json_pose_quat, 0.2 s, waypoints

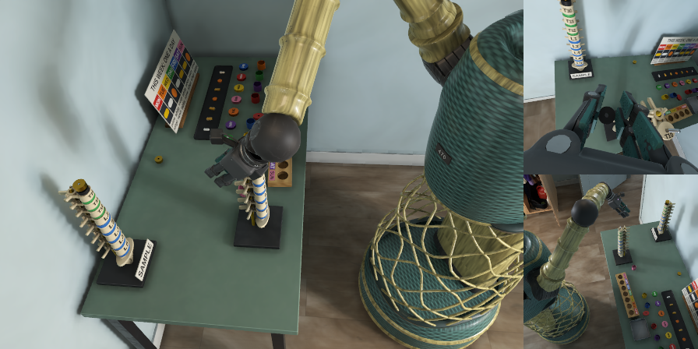R 768 -30 396, 42 -49 -76, -76 -65 0, 26. Base. Camera 800 554 1063, -13 -63 -77, -96 28 -7
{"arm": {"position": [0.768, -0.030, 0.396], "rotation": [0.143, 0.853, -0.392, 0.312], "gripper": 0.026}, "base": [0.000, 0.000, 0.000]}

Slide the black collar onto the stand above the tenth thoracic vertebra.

{"arm": {"position": [0.732, -0.054, 0.424], "rotation": [0.136, 0.866, -0.369, 0.310], "gripper": 0.018}}
